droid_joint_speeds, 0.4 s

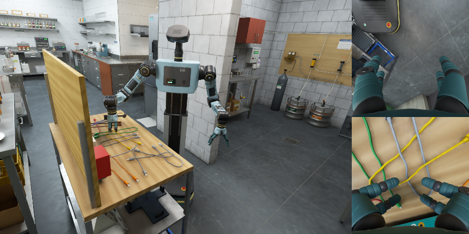R joints -8 39 9 110 41 -104 -12, 369 -401 920, -1 0 -100, 95 31 -1, 36, tips 19 -26 111, 19 26 111, -19 26 110, -19 -26 110. L joints -29 14 13 121 18 -95 -94, 272 339 835, 0 0 -100, 0 100 0, 112, tips 19 66 131, 19 -66 131, -19 -66 131, -19 66 131. Torso joints 815. Base. Camera 1507 61 1540, -92 -3 -39, -6 100 5

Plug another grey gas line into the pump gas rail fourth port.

[0.66, -0.47, -0.66, -0.28, -0.43, -0.16, 1.00, 0.67, 0.000, 0.000, 0.000, 0.000, 0.000, 0.000, 0.000, 0.000, 0.000, 0.000, 0.000, 0.000, 0.00, 0.00, 0.00, 0.00, 0.00, 0.00, 0.00, 0.00, 0.000, 0.000, 0.000, 0.000, 0.000, 0.000, 0.000, 0.000, 0.000, 0.000, 0.000, 0.000, 0.000, 0.000, 0.000, 0.000]
